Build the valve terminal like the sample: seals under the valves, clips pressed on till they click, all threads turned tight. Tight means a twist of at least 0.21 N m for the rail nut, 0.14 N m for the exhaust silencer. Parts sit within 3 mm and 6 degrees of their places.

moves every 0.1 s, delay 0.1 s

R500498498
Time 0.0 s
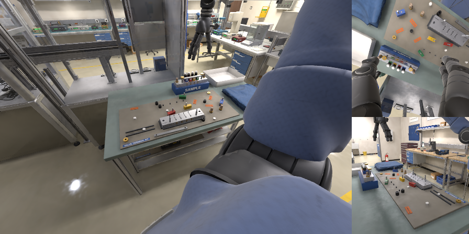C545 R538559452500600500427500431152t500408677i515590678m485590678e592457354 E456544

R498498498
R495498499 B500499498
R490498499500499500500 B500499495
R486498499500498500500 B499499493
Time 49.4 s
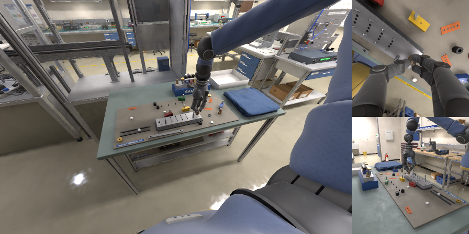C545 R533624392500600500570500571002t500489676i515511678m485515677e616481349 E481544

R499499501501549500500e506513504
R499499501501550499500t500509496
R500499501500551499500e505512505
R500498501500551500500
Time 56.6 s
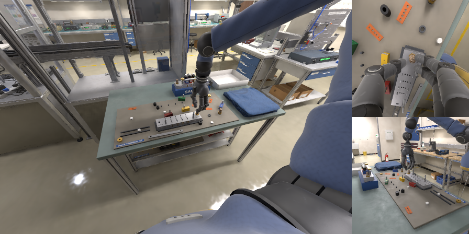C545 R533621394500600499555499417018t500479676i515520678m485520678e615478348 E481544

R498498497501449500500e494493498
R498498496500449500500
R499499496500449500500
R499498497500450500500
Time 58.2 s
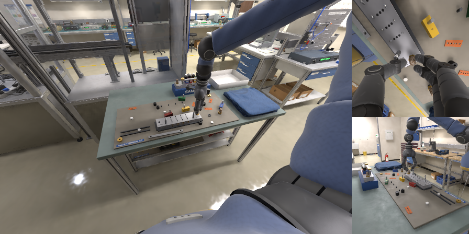C545 R533624391500600500534500594018t500479676i515520678m485519678e615478348 E481544

hold
Rt500504500i500496500m500495500
Rt500505500i500495500m500494500
Ri500495500m500494500
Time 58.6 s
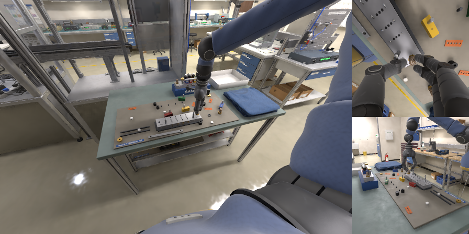C545 R533624391500600500534500594014t500481676i515518678m485517679e614478348 E481544

Rt500505500i500495500m500499499
Rt500505500i500495500
Rt500505500i500494500m500500499
Rt500499500i500494500
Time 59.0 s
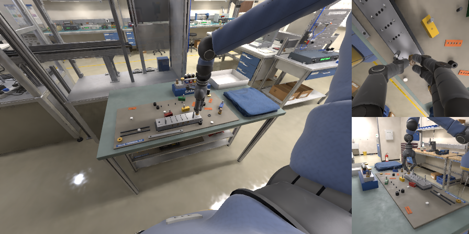C545 R533624391500600500534500594006t500487677i515513679m485516678e614478348 E481544

Rt500501500i500498499
Rt500505498i500496498m500496499
Rt500509497i500494497m500494498
R500499498500501500500t500508497
R500499499500507500500
R499499499500516500500
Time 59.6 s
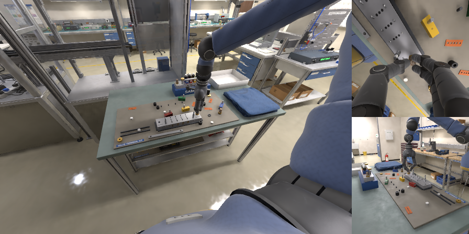C545 R533624391500600500536500593003t500488677i515512679m485515678e615478348 E481544

R498499500500528499500t500508497i500493497m500494498e504509505
R498499500500539499500i500493497e507514506
R498499501500545500500t500509496i500492497m500494498e512519506
R498499501500548500500m500493498
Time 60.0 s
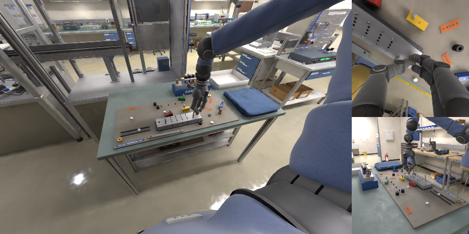C545 R533624392500600500573500568002t500488677i515511678m485514678e616481349 E481544

R499499501500549500500e507514505
R498499501501550499500m500494498
R499499501501551499500e506512504
R499498501500551500500
